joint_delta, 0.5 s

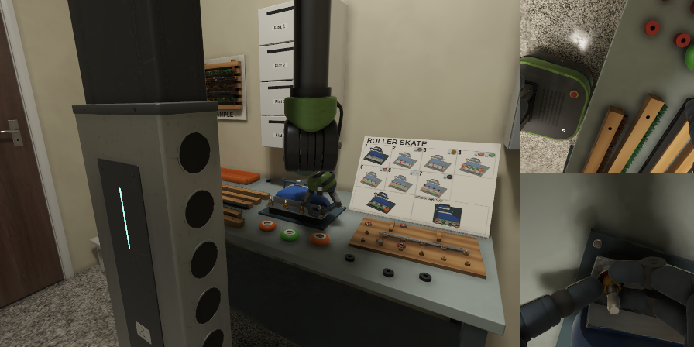R joints -30 -6 92 -39 -87 -80, 412 -110 45, 5 4 -100, -40 92 2, 6, tips 0 -12 129, 12 10 131, -12 12 131. L joints 75 -16 120 35 -84 121, 219 502 165, 0 0 -100, 97 24 0, 126, tips 0 75 145, 12 -74 147, -12 -74 147. Torso joints 710. Base. Camera -413 -450 426, 79 55 -26, 57 -82 -3

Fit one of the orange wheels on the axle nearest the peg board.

R501495542500471475507t500498500i500505500m500503500 B500500500
